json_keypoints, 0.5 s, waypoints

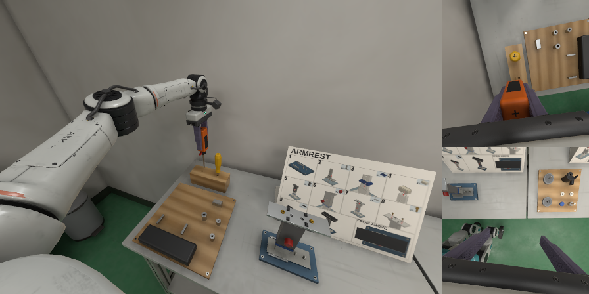R 344 -375 331, 0 0 -100, 0 -100 0, 128. L 609 403 211, 1 -1 -100, -99 -12 0, 42. Base. Head 30 32. Camera 148 44 557, 74 42 -53, 49 -87 0
{"right": {"points": [343.9, -374.6, 450.8, 344.0, -300.6, 330.8, 343.8, -448.6, 330.8]}, "left": {"points": [607.8, 403.7, 330.8, 577.8, 398.7, 210.7, 639.2, 406.3, 211.0]}, "base": [0.0, 0.0, 0.000], "head": [0.516, 0.557]}

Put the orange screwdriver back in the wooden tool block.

{"right": {"points": [343.5, -374.8, 450.8, 343.6, -300.8, 330.8, 343.4, -448.8, 330.8]}, "left": {"points": [593.9, 406.8, 314.8, 569.2, 402.0, 194.6, 620.4, 409.9, 194.9]}, "base": [-0.2, 0.0, 0.000], "head": [0.514, 0.558]}
